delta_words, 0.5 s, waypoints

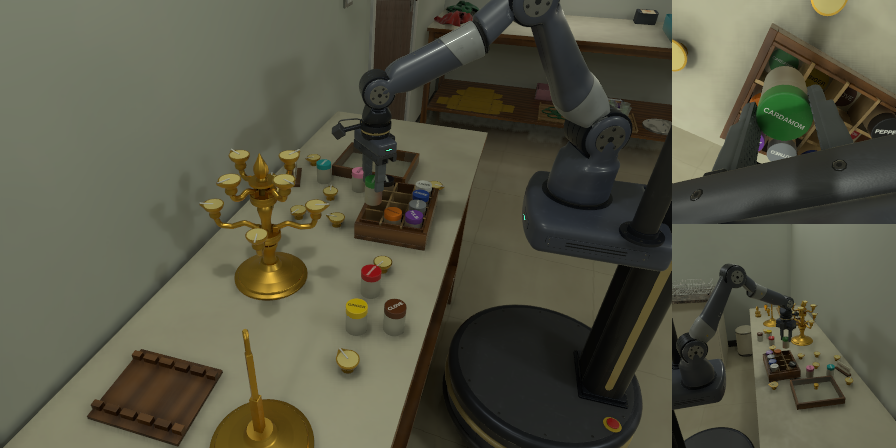R 87 581 1018, 1 100 0, -47 0 88, 41. Base. Camera 729, 0 57 82, 100 0 0

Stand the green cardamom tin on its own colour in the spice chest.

R right 1 down 27 close 8 B500500500
